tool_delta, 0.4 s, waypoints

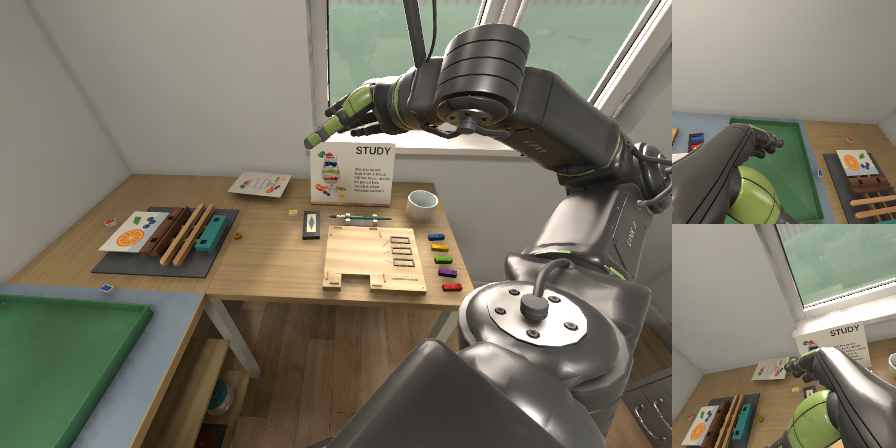R -18 163 391, -83 54 17, 24 5 97, 96, tips 15 -12 123, 21 106 124, 4 106 125, -13 107 122, -28 104 102. L -483 222 92, 6 64 76, 99 -15 5, 96, tips 15 12 123, 21 -106 124, 4 -106 125, -13 -107 122, -28 -104 102. Base. Head -41 43. Camera 624, 0 68 73, 100 0 0

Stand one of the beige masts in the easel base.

R500493496500500500500 L496501493500500500500 B529496467
